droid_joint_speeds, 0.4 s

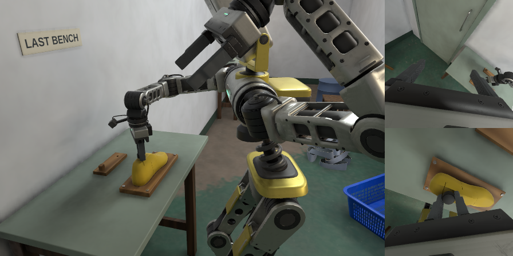R joints 79 19 -82 96 -99 96 55, 419 -28 120, -1 -1 -100, 36 -93 1, 27. L joints 69 119 0 122 -60 96 39, 226 383 502, 74 10 -66, 21 -97 9, 110. Torso joints 402. Base. Camera 212 865 592, 2 -92 -38, -100 -1 -2

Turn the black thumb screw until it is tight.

[-0.09, 0.00, 0.11, 0.01, -0.08, 0.08, 2.03, 1.00, -0.01, 0.00, 0.01, 0.00, 0.00, 0.00, 0.00, 0.00, 0.000, 0.000, 0.000, 0.000]
